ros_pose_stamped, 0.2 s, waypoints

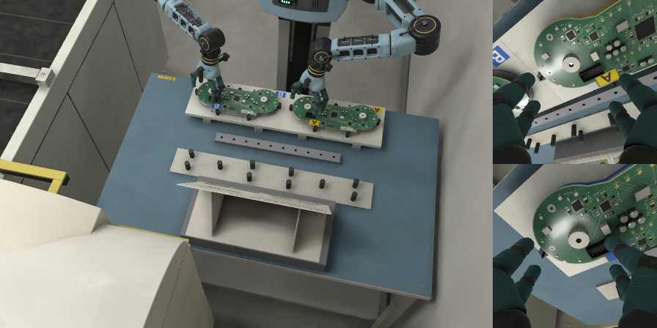R 390 -280 88, 18 -12 -98, 52 85 0, 77, tips 18 -53 131, 19 41 132, -19 51 131, -19 -51 132. L 390 85 118, 19 -11 -98, 52 86 0, 91, tips 19 56 130, 19 -52 131, -19 -51 131, -19 51 131. Base. Camera 1472 164 1526, -49 -14 -86, -23 97 -3
right_pose: {position: {x: 0.3902, y: -0.2804, z: 0.0880}, orientation: {x: 0.271, y: 0.956, z: -0.032, w: 0.105}}
right_gripper: {position: 0.0770}
right_thumb: {thumb_x: 0.0185, thumb_y: -0.0526, thumb_z: 0.1311}
right_index: {index_x: 0.0186, index_y: 0.0405, index_z: 0.1322}
right_middle: {middle_x: -0.0186, middle_y: 0.0510, middle_z: 0.1313}
right_ring: {ring_x: -0.0186, ring_y: -0.0507, ring_z: 0.1316}
left_pose: {position: {x: 0.3899, y: 0.0851, z: 0.1175}, orientation: {x: 0.266, y: 0.958, z: -0.029, w: 0.106}}
left_gripper: {position: 0.0914}
left_thumb: {thumb_x: 0.0186, thumb_y: 0.0558, thumb_z: 0.1305}
left_index: {index_x: 0.0186, index_y: -0.0518, index_z: 0.1313}
left_middle: {middle_x: -0.0186, middle_y: -0.0507, middle_z: 0.1313}
left_ring: {ring_x: -0.0186, ring_y: 0.0508, ring_z: 0.1309}
base: {forward: 0.0000, left: 0.0000, turn_left: 0.000}

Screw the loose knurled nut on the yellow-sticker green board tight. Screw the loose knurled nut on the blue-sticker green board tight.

right_pose: {position: {x: 0.3930, y: -0.2780, z: 0.1220}, orientation: {x: 0.254, y: 0.962, z: -0.029, w: 0.101}}
right_gripper: {position: 0.1065}
right_thumb: {thumb_x: 0.0185, thumb_y: -0.0532, thumb_z: 0.1312}
right_index: {index_x: 0.0186, index_y: 0.0696, index_z: 0.1272}
right_middle: {middle_x: -0.0186, middle_y: 0.0524, middle_z: 0.1309}
right_ring: {ring_x: -0.0186, ring_y: -0.0517, ring_z: 0.1315}
left_pose: {position: {x: 0.3832, y: 0.1330, z: 0.1457}, orientation: {x: 0.203, y: 0.976, z: -0.024, w: 0.080}}
left_gripper: {position: 0.0895}
left_thumb: {thumb_x: 0.0188, thumb_y: 0.0525, thumb_z: 0.1314}
left_index: {index_x: 0.0186, index_y: -0.0526, index_z: 0.1312}
left_middle: {middle_x: -0.0186, middle_y: -0.0522, middle_z: 0.1310}
left_ring: {ring_x: -0.0186, ring_y: 0.0515, ring_z: 0.1305}
base: {forward: 0.0002, left: 0.0001, turn_left: 0.001}
